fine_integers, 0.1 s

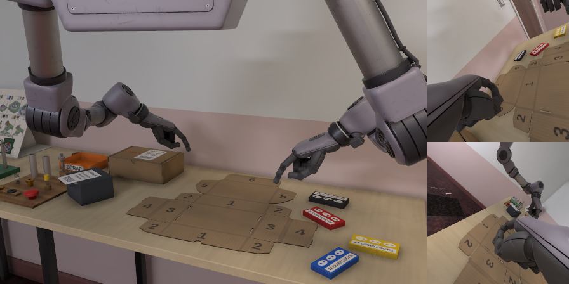R 325 -241 156, 1 14 -99, 9 99 14, 0, tips 33 78 95, 26 110 121, 5 40 64, -11 37 59, -27 36 54. L 522 161 157, 8 -11 -99, -57 81 -14, 0, tips 33 -78 94, 26 -110 121, 5 -40 64, -11 -38 59, -27 -36 54. Base. Camera -650 -213 533, 94 19 -27, 19 -98 -1
32543,-24128,15637,1406,31246,2188,0,3312,7815,9482,2648,11032,12097,500,4004,6363,-1120,3731,5908,-2680,3595,5414,52204,16087,15653,-9269,29479,-2045,0,3275,-7829,9442,2648,-11033,12097,500,-4009,6363,-1123,-3757,5861,-2680,-3595,5413,0,0,0

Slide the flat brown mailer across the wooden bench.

32544,-24127,15237,1405,31237,2195,0,3274,7829,9434,2677,11066,12130,500,4000,6435,-1101,3699,5973,-2675,3597,5406,52204,16087,15253,-9269,29479,-2048,0,3280,-7757,9503,2661,-11075,12128,500,-4010,6354,-1106,-3746,5938,-2675,-3598,5405,1,6,1
